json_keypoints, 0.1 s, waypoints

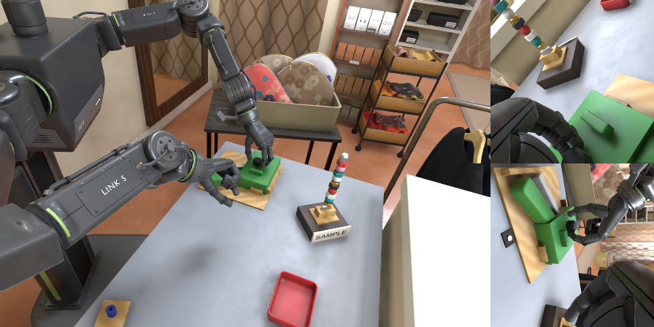R 472 -223 128, 60 -27 -76, 41 91 0, 12, tips 13 22 104, 13 56 105, 5 37 63, -8 34 55, -18 32 50. L 550 -7 57, -2 2 -100, -75 66 3, 31, tips 13 -18 105, 20 -61 105, 5 -61 105, -8 -34 54, -18 -34 47. Base. Camera 439 -676 585, 9 77 -63, 100 -6 8
{"right": {"points": [400.5, -190.8, 218.5, 465.5, -237.8, 127.9, 478.6, -208.8, 127.8], "thumb": [12.6, 22.0, 104.3], "index": [12.9, 56.2, 105.4], "middle": [5.3, 36.7, 62.8], "ring": [-8.2, 33.7, 55.2], "little": [-17.6, 32.4, 49.6]}, "left": {"points": [552.4, -8.7, 176.8, 531.0, 10.0, 57.5, 569.1, -23.3, 56.2], "thumb": [12.7, -17.6, 104.6], "index": [20.1, -60.6, 105.4], "middle": [4.9, -61.0, 105.3], "ring": [-8.4, -33.7, 53.6], "little": [-18.4, -33.5, 47.2]}, "base": [0.0, 0.0, 0.000]}

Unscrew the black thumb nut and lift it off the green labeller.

{"right": {"points": [400.3, -191.2, 218.0, 465.3, -238.3, 127.5, 478.4, -209.5, 127.4], "thumb": [12.5, 22.4, 104.4], "index": [12.7, 56.8, 105.2], "middle": [5.5, 36.7, 62.3], "ring": [-8.7, 33.9, 55.6], "little": [-17.3, 32.5, 49.6]}, "left": {"points": [553.6, -7.2, 178.4, 547.7, 17.3, 58.4, 559.1, -32.0, 58.4], "thumb": [12.0, -17.2, 104.6], "index": [20.2, -61.4, 105.4], "middle": [5.0, -60.4, 105.6], "ring": [-8.4, -33.6, 54.9], "little": [-18.4, -33.5, 48.5]}, "base": [0.3, -0.3, 0.001]}
